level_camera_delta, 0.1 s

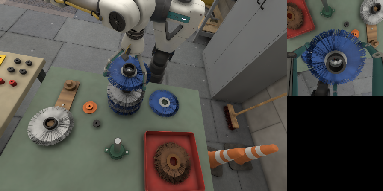R 21 503 420, 0 100 0, -68 0 73, 175, tips 0 -100 197, 88 51 196, -89 52 195. Base. Camera 782, 15 84 52, 99 -17 0

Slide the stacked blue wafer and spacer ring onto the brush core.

R500505500500500500500t500519506i471483509m529484509 B500500500
